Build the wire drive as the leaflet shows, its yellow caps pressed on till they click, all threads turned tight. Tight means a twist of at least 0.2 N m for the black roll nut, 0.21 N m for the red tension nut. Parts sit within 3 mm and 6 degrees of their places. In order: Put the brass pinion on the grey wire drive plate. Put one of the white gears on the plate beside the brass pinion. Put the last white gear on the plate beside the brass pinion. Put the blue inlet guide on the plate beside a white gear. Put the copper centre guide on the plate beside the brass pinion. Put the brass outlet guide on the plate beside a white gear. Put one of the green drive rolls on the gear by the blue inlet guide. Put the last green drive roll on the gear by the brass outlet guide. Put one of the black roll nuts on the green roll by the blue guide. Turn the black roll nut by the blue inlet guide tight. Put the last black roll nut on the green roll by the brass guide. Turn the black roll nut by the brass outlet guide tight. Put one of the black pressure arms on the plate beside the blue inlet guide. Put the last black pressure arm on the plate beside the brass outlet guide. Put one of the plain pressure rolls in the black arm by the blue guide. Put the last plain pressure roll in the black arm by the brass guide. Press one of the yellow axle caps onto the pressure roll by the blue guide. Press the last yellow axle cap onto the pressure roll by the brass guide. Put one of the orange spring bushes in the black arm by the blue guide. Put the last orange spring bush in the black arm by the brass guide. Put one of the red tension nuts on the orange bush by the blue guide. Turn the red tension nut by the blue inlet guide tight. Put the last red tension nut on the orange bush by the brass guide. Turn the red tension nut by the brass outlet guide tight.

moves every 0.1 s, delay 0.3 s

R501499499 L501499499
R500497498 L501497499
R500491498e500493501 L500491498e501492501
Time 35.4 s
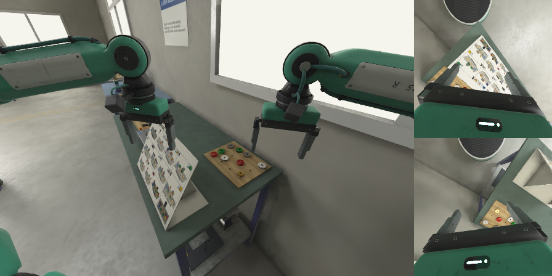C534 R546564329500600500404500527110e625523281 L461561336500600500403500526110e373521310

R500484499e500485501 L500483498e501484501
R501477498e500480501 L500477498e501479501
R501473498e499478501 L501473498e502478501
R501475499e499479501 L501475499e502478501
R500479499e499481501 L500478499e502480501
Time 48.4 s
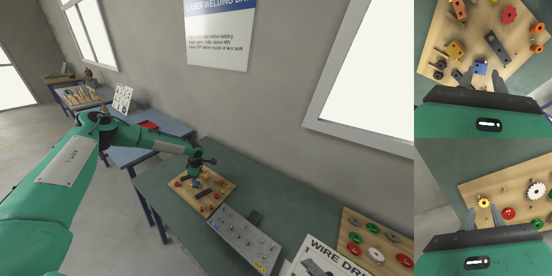C533 R681659279500600500437500577038e658565197 L485659386500600500470500404044e416556345

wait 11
R497507501
R495515501
R496517501
R498515501
R498512499
R498508499
R499504499
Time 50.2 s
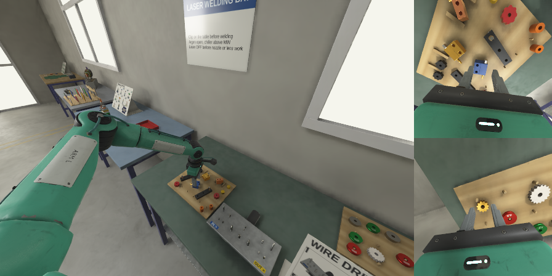C533 R680665279500600500437500577038e658566199 L485659386500600500470500404044e416556345

hold
hold
R499498500500500500479
hold
hold
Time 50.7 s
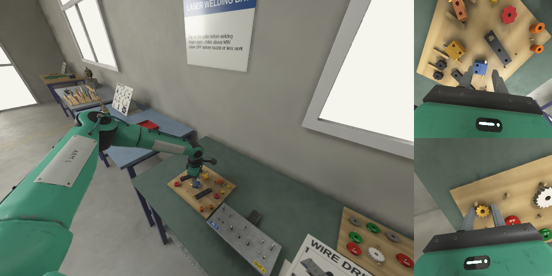C533 R680669279500600500437500577038e659567201 L485659386500600500470500404044e416556345

hold
R498496499
R496487500
R491477503500501499500
R477477509500502499500
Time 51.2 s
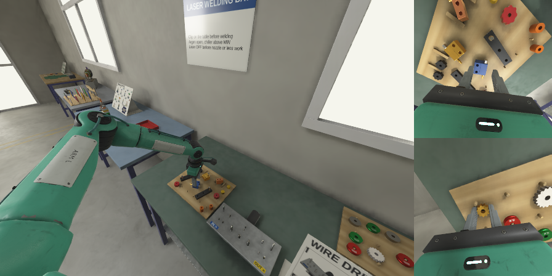C533 R680669279500600500437500577027e659567201 L485659386500600500470500404044e416556345

R462483517500504500500
R455488521500504500500
R454491522500504500500
R453493522500504501500
R453493521500504501500e502502525
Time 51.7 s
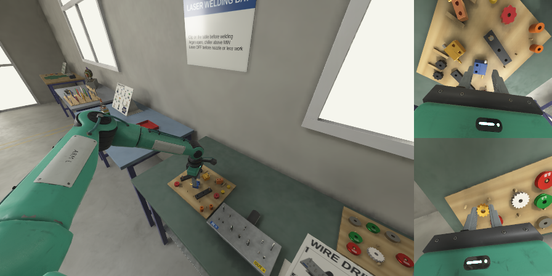C533 R668660285501600500440500580027e659566200 L485659386500600500470500404044e416556346

R453492521500504500500e501501529
R453492521500505500500e501500530
R453493521500505500500
R453492522500504500500
R453492522500504500500
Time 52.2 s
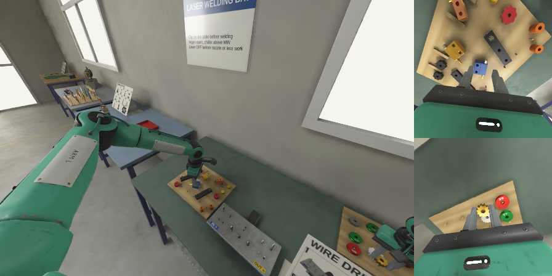C533 R643657298501600500447501585027e659567211 L485659386500600500470500404044e416556345

R453493521501504501500
R453493521501504501500
R453492521500504500500
R452492519500504500500e488502544
R452493517500504500500e487500542
